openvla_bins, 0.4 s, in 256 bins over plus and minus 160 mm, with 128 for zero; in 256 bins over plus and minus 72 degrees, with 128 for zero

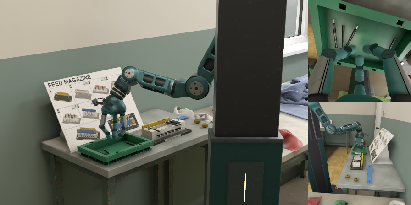R -156 128 1919, -2 97 25, 88 -10 47, 17, tips 0 -17 152, 14 8 153, -14 8 152. Base. Camera 707, 0 -96 -27

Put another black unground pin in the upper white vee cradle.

116 141 119 128 128 128 29 128 128 128 128 128 128 128 128 128 128 128 128
